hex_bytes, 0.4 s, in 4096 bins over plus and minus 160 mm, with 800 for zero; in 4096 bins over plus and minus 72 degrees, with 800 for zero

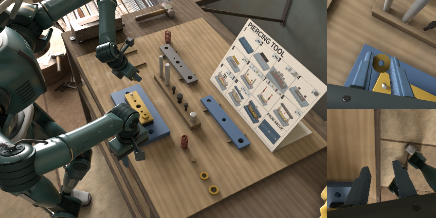R -106 921 578, 1 100 0, -76 0 -65, 35. L -114 935 962, 38 86 33, 66 0 -75, 25. Base. Camera 1065, 0 76 65, 100 1 0

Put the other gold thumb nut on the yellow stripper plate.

800800800800800800AE25DB8EA7BD8098067F4FFF800800800
